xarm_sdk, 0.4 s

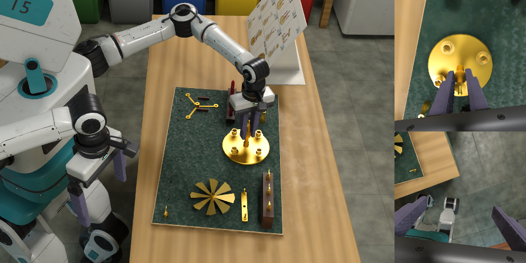R 398 -188 1197, 0 0 -100, 0 -100 0, 128. L 520 384 941, 0 0 -100, -66 -75 0, 21. Base. Camera 888 -716 2137, -31 62 -72, 88 47 2
right.set_servo_cartesian([397.8, -187.6, 1197.2, -179.9, -0.1, -0.1])
right.set_gripper_position(850)
left.set_servo_cartesian([520.1, 383.6, 941.2, -179.9, 0.1, -41.3])
left.set_gripper_position(139)
base.move(0.0, 0.0, 0.0)

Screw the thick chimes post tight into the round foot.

right.set_servo_cartesian([398.1, -187.5, 1197.1, -179.9, -0.1, -0.1])
left.set_servo_cartesian([520.2, 383.7, 940.1, -179.9, 0.0, -96.2])
left.set_gripper_position(0)
